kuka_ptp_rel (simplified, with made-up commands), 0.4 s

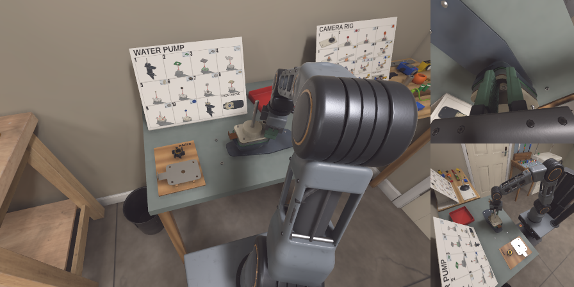R joints 23 12 109 3 58 -83, 438 -152 97, 3 3 -100, -86 52 -1, 15. Torso joints 424. Base. Head -14 49. Camera 16 148 590, 64 -16 -75, -25 -97 0

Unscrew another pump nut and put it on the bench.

PTP_REL {A1 -1.33, A2 -1.63, A3 2.14, A4 -0.42, A5 -0.68, A6 51.96}
